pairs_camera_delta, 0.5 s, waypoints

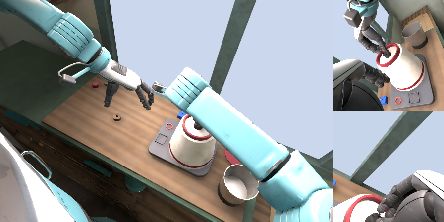R 100 21 575, -3 62 78, 73 -52 44, 7, tips 15 36 125, 24 57 126, 7 58 125. L -109 -20 559, -7 64 76, -100 -1 -8, 96, tips 15 13 123, 24 -104 125, 6 -107 125. Base. Camera 657, 7 -64 -76

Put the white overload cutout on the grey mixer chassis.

R: position x=+50 y=+15 z=-41 rotation rx=+0.3 ry=-12.5 rz=-14.5 thumb thumb_x=+0 thumb_y=+0 thumb_z=+0 index index_x=+0 index_y=+0 index_z=+0 middle middle_x=+0 middle_y=+0 middle_z=+0 | L: position x=-33 y=-24 z=+64 rotation rx=-0.2 ry=-0.8 rz=-2.3 grip=-22 thumb thumb_x=+0 thumb_y=-19 thumb_z=+1 index index_x=+0 index_y=+11 index_z=+0 middle middle_x=+0 middle_y=+13 middle_z=+0 | base forward=+0 left=+0 turn_left=+0.0
